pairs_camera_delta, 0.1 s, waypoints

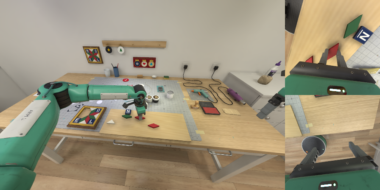R 535 82 378, 0 79 61, 100 2 -3, 110. L -18 151 663, 0 79 61, -27 -59 76, 29. Base. Camera 559, 0 -79 -61

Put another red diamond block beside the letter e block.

R: position x=-1 y=+0 z=-1 rotation rx=+0.2 ry=-0.1 rz=+0.1 | L: position x=-14 y=-24 z=-19 rotation rx=+0.1 ry=-0.1 rz=-0.1 grip=-5 | base forward=+0 left=+0 turn_left=+0.0
